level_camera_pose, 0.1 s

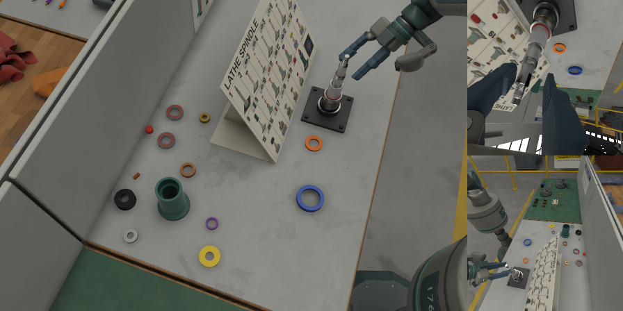R 339 902 719, -61 71 -34, 51 2 -86, 49. Base. Camera 1116, 0 89 46, 100 -1 0
R585725430439571466551502414049 B500500500

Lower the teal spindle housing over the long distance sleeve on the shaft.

R577716423434567465552507415049
